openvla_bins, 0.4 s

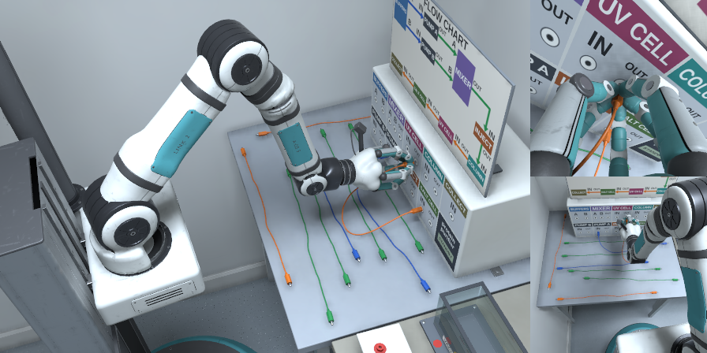R 337 -29 1378, 95 -12 30, 25 86 -45, 7, tips 0 -13 144, 12 -4 144, 6 9 143, -6 9 143, -12 -4 144. Camera 1170, -10 -69 -72

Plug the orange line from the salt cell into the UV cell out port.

130 127 128 128 128 128 12 128 133 124 122 130 121 124 122 121 132 122 122 135 130 122
